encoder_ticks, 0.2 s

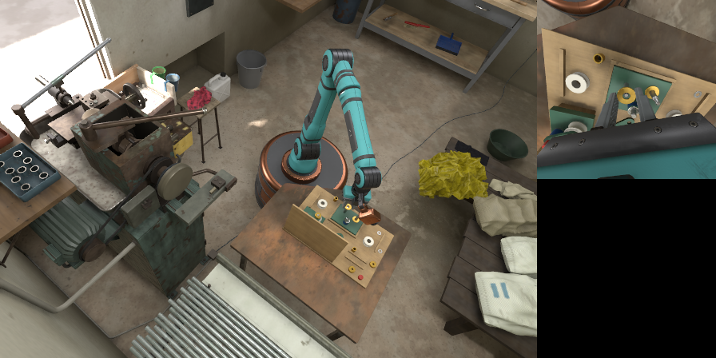R joints -46 -5 112 0 72 17, 433 385 886, 0 0 -100, -49 87 0, 30. Base. Camera 1303 383 2077, -52 -25 -82, -58 80 13
1524,1996,3327,2047,2868,2236,30,0,0,2048

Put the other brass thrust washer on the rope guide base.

1524,2002,3342,2046,2847,2236,26,0,0,2048
